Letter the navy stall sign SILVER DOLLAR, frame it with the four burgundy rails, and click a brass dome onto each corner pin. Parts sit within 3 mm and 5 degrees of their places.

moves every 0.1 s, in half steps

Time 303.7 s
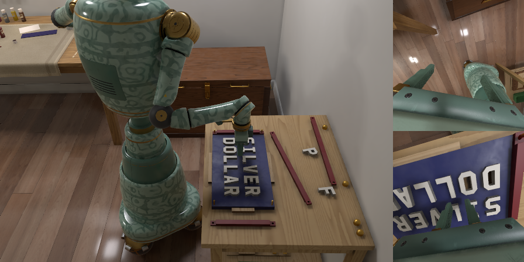C540 R533749507500600500504500600030e462694503 L391746698499600499585500447110e331668667

R496500386e492474475
R496500386e498476476
R496500386e506480477
R496500388
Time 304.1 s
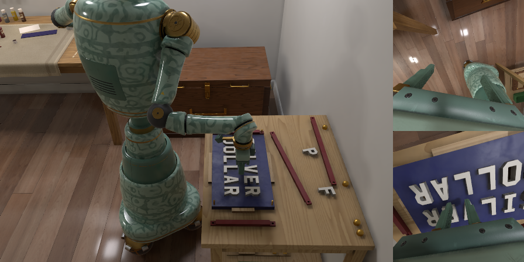C540 R532749482500600500504500600030e461689497 L391746698499600499585500447110e331668667

R496500386
R496500388
R496500386e530484477
R496500388e538486479
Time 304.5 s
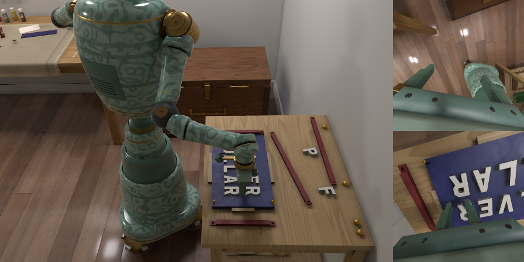C540 R531749458500600500504500600030e466684492 L391746698499600499585500447110e331668667

R496500388e548482478
R497502394
R496506404
R496514430
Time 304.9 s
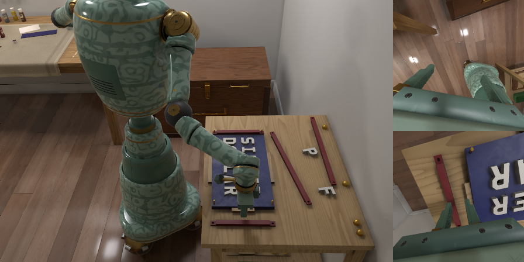C540 R529750436500600501504499600030e478680486 L391746698499600499585500447110e331668667

R498520456
R500520480
R501516494
hold
